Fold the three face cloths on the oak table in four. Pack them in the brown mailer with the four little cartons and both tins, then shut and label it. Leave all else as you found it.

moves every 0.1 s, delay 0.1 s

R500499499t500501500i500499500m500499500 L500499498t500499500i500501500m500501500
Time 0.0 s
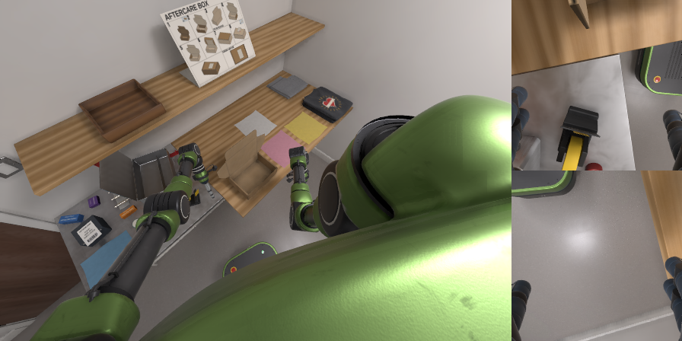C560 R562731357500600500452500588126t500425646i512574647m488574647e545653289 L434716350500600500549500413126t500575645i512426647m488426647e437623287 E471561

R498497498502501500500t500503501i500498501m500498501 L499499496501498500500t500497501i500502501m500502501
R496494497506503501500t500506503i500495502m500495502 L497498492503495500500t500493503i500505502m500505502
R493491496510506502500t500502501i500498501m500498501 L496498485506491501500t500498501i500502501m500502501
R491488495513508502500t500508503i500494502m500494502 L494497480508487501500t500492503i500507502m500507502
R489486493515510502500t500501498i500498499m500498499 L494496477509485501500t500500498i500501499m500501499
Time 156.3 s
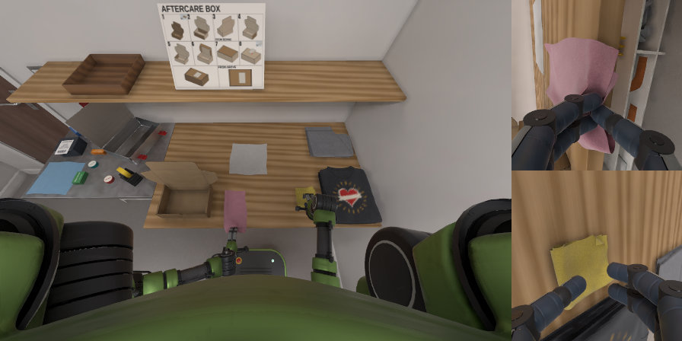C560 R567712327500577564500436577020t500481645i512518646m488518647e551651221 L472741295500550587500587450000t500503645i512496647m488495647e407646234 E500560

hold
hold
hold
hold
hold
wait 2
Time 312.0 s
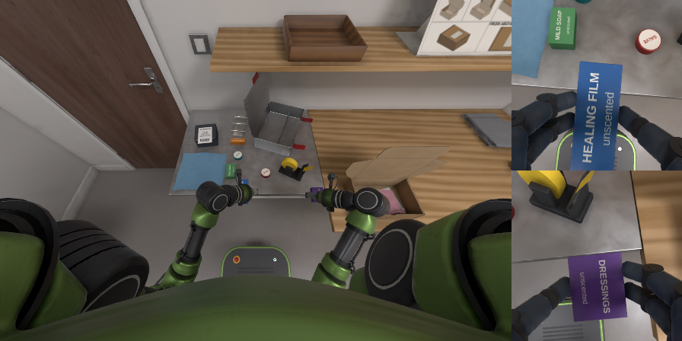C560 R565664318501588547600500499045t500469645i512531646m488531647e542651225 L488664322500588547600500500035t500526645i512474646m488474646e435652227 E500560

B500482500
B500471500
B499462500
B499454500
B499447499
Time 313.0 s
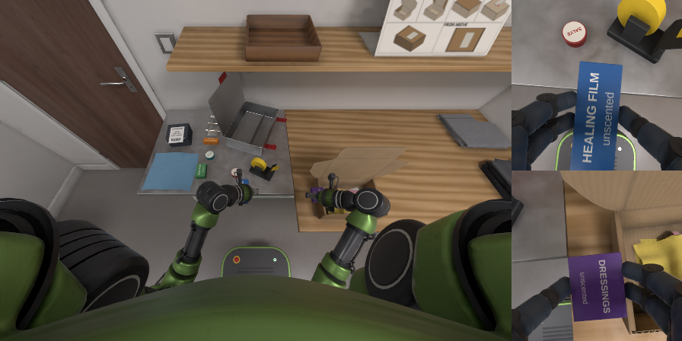C560 R566664317501588547600500499045t500469645i512531646m488531647e547651224 L488664322500588547600500500035t500526645i512474646m488474646e440652226 E500560

B499435499
B499438500
B500442500
B500448500
B499456500
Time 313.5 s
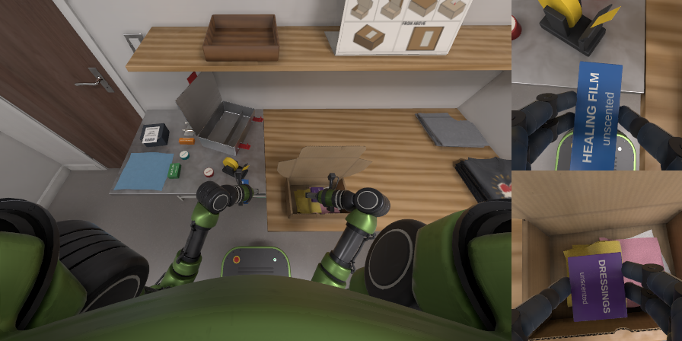C560 R565664318501588547600500499045t500469645i512531646m488531647e542651224 L488664322500588547600500500035t500526645i512474646m488474646e435652227 E500560

B499464500
B500472499
B500482500
B500492500
hold
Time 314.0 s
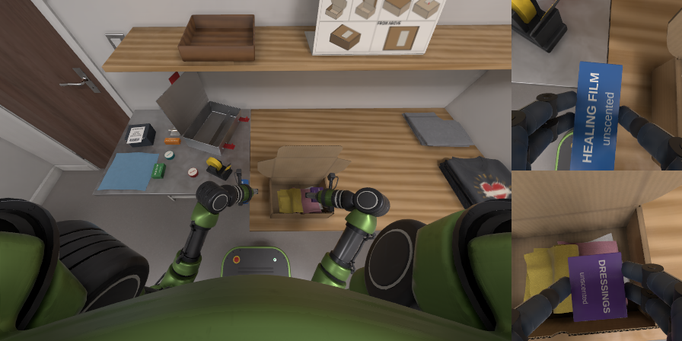C560 R565664318500588547600500499045t500469645i512531646m488531647e542651224 L487664322500588547600500500035t500526645i512474646m488474646e434652226 E500560

hold
hold
hold
hold
R499506507
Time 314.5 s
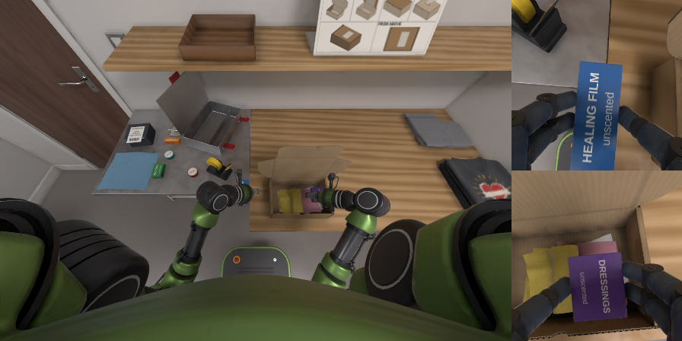C560 R566664317501588547600500499045t500469645i512531646m488531647e543651224 L488664322500588547600500500035t500526645i512474646m488474646e436652226 E500560

R497512515
R495521523500499500500
R496527527
R498532527
R500536525
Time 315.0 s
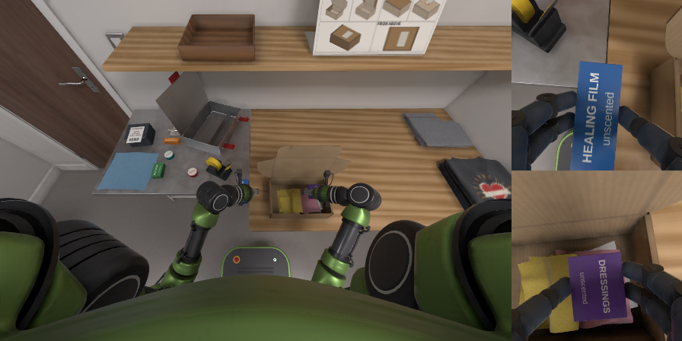C560 R564672326500589546600500500045t500469645i512531646m488531647e547653227 L488664322500588547600500500035t500526645i512474646m488474646e436652226 E500560

R500539521499500500500
R500540517498500500500
R500535512498500500500
R500527507
R500516503499500500500
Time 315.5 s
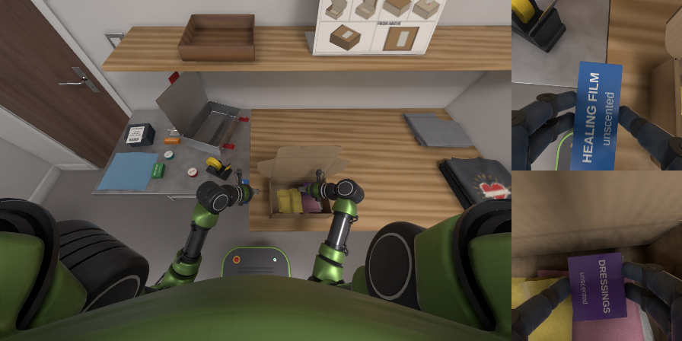C560 R565688334500590544600500500045t500469645i512531646m488531647e550653231 L488664322500588547600500500035t500526645i512474646m488474646e436652226 E500560

hold
Rt500511498i500492499m500491498
hold
hold
R499500499t500509498i500493499m500492498
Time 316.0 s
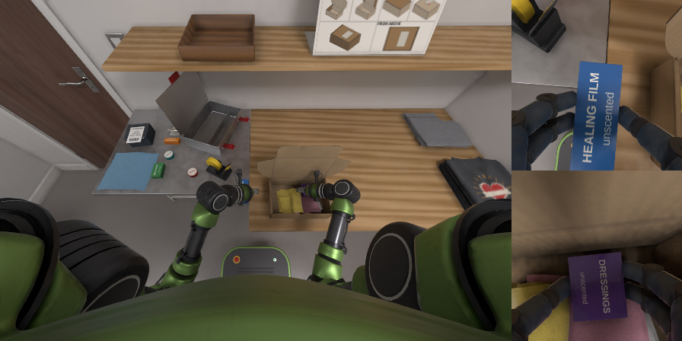C560 R565691335500590544600500500045t500469645i512531646m488531647e550653231 L488664322500588547600500500035t500526645i512474646m488474646e436652226 E500560

Rt500504500i500497500m500496500
Rt500497500i500501500m500501500
Rt500495500i500503500m500503500
Rt500495500i500503500m500503500
hold
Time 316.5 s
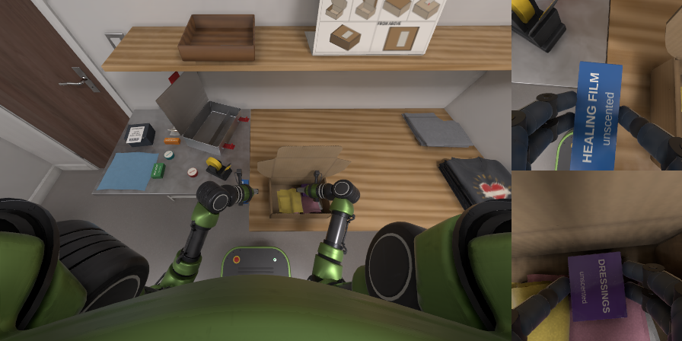C560 R564691334500590544600500500049t500466645i512533646m488533647e550653231 L488664322500588547600500500035t500526645i512474646m488474646e436652226 E500560

hold
Rt500500501
Rt500501500
R499497499t500501500
R499489497501500500500
